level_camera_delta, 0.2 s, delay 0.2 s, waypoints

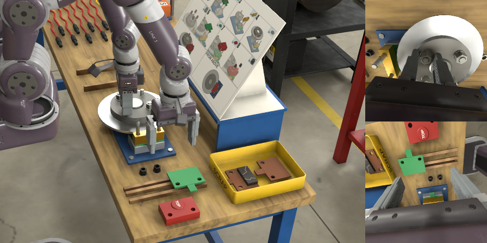R 24 909 1153, 0 100 0, -93 0 -36, 94. L -102 970 1383, 0 100 0, -18 0 98, 31. Base. Camera 1070, 3 59 81, 100 -6 0

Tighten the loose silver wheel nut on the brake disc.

R500500501501500500500 L500499499500411500500 B501500500
